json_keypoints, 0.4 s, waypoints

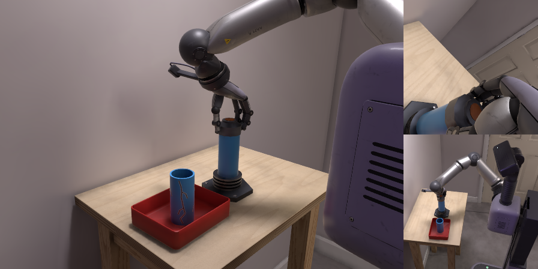R 490 -142 159, -1 0 -100, 0 -100 0, 45, tips 14 11 105, 18 69 105, 3 70 105, -11 66 102. Base. Camera -56 356 380, 75 -58 -31, -61 -79 1
{"arm": {"points": [491.1, -141.3, 279.4, 490.1, -108.9, 159.4, 490.3, -174.3, 159.5], "thumb": [13.9, 11.2, 104.6], "index": [17.6, 68.7, 105.3], "middle": [2.9, 69.8, 105.3], "ring": [-10.6, 66.1, 102.4]}, "base": [0.0, 0.0, 0.000]}

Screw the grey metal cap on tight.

{"arm": {"points": [490.5, -145.1, 278.7, 500.6, -121.7, 158.7, 478.6, -167.4, 158.7], "thumb": [16.4, 51.3, 90.3], "index": [16.6, 42.6, 99.3], "middle": [3.7, 53.1, 101.3], "ring": [-9.7, 58.8, 101.5]}}
